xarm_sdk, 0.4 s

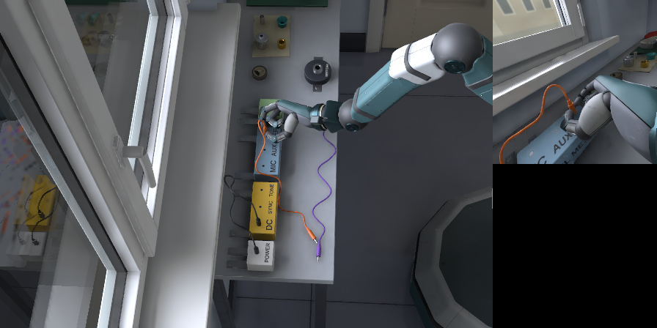R 711 24 47, 66 55 -50, 64 -77 0, 7, tips 23 31 108, 18 62 107, 7 44 66. Camera 400 1032 1766, 17 -46 -87, -97 -22 -7
arm.set_servo_cartesian([711.4, 23.8, 46.6, -180.0, -59.8, 39.9])
arm.set_gripper_position(62)
arm.move_thumb(22.5, 30.7, 107.6)
arm.move_index(18.2, 61.6, 107.2)
arm.move_middle(6.8, 43.9, 65.5)

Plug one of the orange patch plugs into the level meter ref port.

arm.set_servo_cartesian([713.8, 26.7, 50.5, -180.0, -59.8, 39.9])
arm.set_gripper_position(77)
arm.move_thumb(18.4, 30.1, 106.5)
arm.move_index(17.9, 63.5, 107.7)
arm.move_middle(5.8, 43.7, 73.8)
